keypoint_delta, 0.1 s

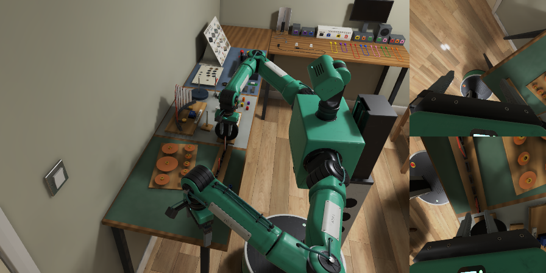R 115 976 1271, 0 100 1, -95 0 31, 30. L -14 832 593, 0 100 0, -46 0 89, 110. Base. Camera 1116, 0 62 78, 100 -1 0

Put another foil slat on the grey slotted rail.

R503504494500499501498500496 L500500500 B500500500
